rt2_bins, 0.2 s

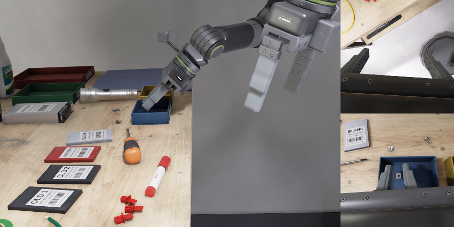R 429 -500 43, 56 -47 -69, -65 -76 0, 21. L 598 -6 191, 10 -31 -95, -98 -18 -4, 110. Camera 1096 345 356, -63 -72 -30, -74 67 -5

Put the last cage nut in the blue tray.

0 139 123 138 131 132 120 185 128 128 128 128 128 128 0
